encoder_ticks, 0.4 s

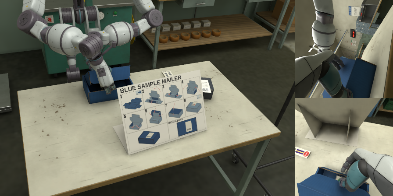R joints 68 17 -47 69 56 -87 48, 781 -2 123, -52 36 -77, 82 -2 -57, 19, tips 22 37 152, 30 77 154, 5 77 154. L joints 42 31 -75 112 -55 -65 55, 620 -29 99, 83 21 -51, -53 56 -64, 86, tips 21 -5 153, 29 -113 154, 6 -111 154. Torso joints 532. Base. Camera 1964 -326 1019, -71 32 -62, 35 93 8
2819,2238,1509,2830,2686,1053,2597,19,22,37,152,30,77,154,5,77,154,2528,2396,1191,3321,1422,1312,2674,86,21,-5,153,29,-113,154,6,-111,154,532,0,0,2048

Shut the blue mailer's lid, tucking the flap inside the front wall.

2833,2207,1502,2747,2694,1065,2543,36,20,25,154,30,82,154,5,82,154,2537,2364,1211,3313,1507,1264,2595,83,21,-5,153,30,-107,155,6,-111,154,532,0,0,2048
